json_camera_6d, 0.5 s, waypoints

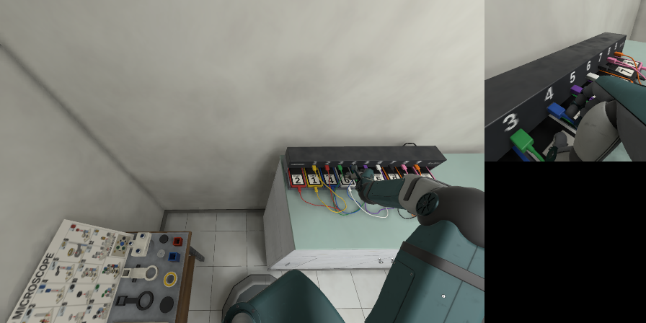R 501 52 840, -21 -6 98, 95 -27 19, 15, tips 17 26 106, 17 68 107, 6 43 74. Base. Head 60 55. Camera 784, 0 -57 -82
{"arm": {"position": [0.501, 0.052, 0.840], "rotation": [-0.249, -0.962, -0.110, 0.945, -0.266, 0.189], "gripper": 0.015, "thumb": [0.017, 0.026, 0.106], "index": [0.017, 0.068, 0.107], "middle": [0.006, 0.043, 0.074]}, "base": [0.000, 0.000, 0.000], "head": [1.046, 0.959]}

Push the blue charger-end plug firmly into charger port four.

{"arm": {"position": [0.501, 0.048, 0.843], "rotation": [-0.241, -0.964, -0.114, 0.949, -0.259, 0.178], "gripper": 0.015, "thumb": [0.017, 0.026, 0.106], "index": [0.017, 0.068, 0.108], "middle": [0.006, 0.044, 0.075]}, "base": [0.000, 0.000, -0.001], "head": [1.045, 0.959]}
